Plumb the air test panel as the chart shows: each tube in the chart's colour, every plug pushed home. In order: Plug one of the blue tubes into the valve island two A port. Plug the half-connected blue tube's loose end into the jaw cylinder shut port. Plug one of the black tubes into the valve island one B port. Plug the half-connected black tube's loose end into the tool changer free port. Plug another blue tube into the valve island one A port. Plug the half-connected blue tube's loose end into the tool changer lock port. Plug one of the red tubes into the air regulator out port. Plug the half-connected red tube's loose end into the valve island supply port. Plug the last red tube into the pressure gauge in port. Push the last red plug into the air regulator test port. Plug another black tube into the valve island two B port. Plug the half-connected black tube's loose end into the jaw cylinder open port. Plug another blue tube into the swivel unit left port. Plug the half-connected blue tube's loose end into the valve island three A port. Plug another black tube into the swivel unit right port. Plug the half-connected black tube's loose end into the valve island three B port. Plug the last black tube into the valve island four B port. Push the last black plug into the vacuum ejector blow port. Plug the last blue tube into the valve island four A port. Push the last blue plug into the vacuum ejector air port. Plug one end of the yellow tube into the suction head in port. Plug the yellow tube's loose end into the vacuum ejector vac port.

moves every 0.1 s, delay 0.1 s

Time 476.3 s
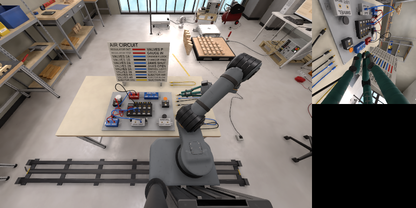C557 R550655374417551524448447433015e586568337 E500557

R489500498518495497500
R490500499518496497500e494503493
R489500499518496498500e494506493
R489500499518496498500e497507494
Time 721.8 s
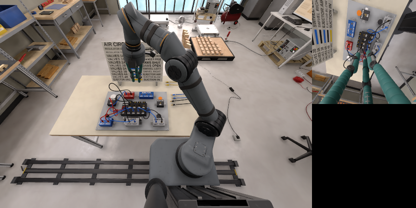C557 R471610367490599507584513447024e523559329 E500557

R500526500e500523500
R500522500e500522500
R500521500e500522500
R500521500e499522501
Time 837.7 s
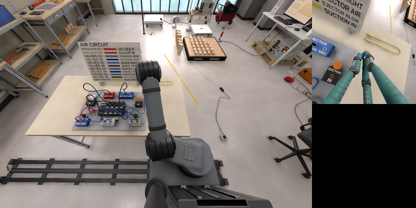C557 R481673413494581558537448577014e493569332 E500557

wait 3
R500497500
R500490500e500489500
R500482499e500481500
R501476499e500475501
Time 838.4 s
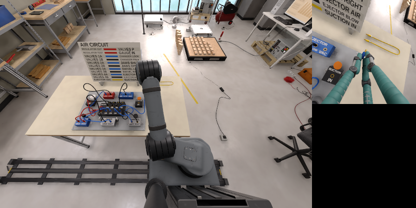C557 R481672413494581558537448577014e494568331 E500557

R501473500e501473501
R500475501e500474501
R499479500e500478501
R500484500e499484500
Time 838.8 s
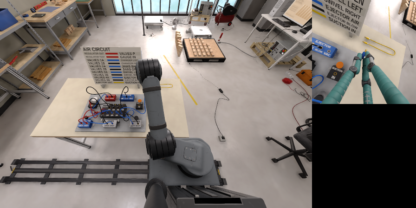C557 R481671413495581558537448577014e494567332 E500557

R500491500e499492499
hold
hold
hold
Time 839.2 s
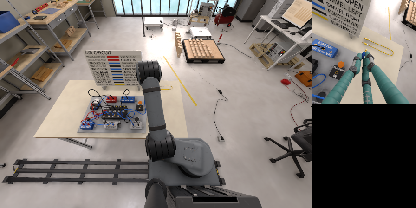C557 R481673413494581558537448577014e493569332 E500557

hold
hold
hold
B501504500
B501513500
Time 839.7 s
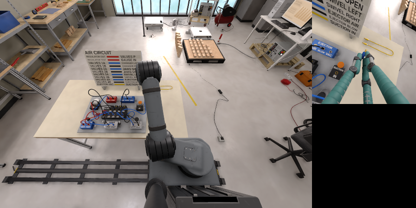C557 R481673413494581558537448577014e493569332 E500557

B500525500
B500537500
B500547500
B500555500
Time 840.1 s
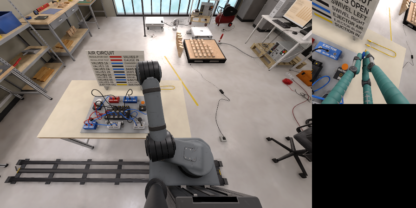C557 R481673413494581558537448577014e493569332 E500557

B501560501
B501564501
B500565500
B501563500
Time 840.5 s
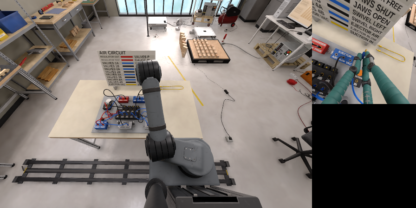C557 R481673413494581558537448577014e493569331 E500557

B501560500
B500554500
B501547500
B501538501
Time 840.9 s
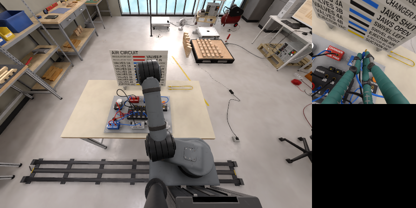C557 R481673413495581558537448577014e494569331 E500557

B500527501
B500516500
hold
hold
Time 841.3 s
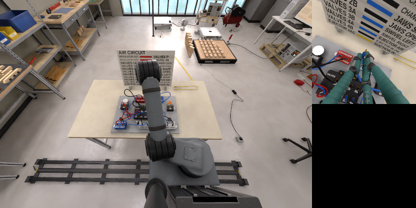C557 R482673413495581558537447577014e494569332 E500557

hold
hold
hold
hold
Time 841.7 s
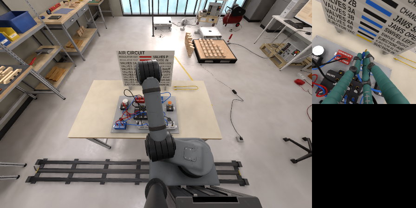C557 R481673413494581558537448577014e493569332 E500557

hold
R501500500
hold
hold
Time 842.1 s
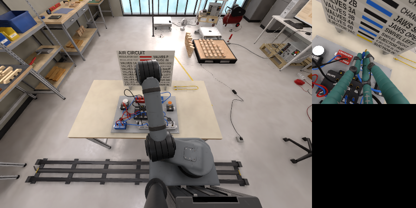C557 R481673413494581558537448577014e493569332 E500557

hold
hold
R501500500499501502500
R502500499498502504500
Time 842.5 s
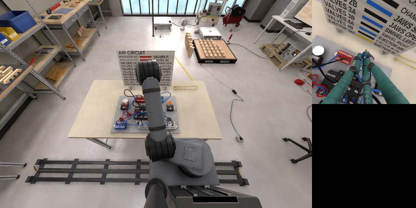C557 R481673413494581558537448577014e493569332 E500557

R504500499496504506500
R505500498494506509500
R506501497493508512500
R507501497492509514500
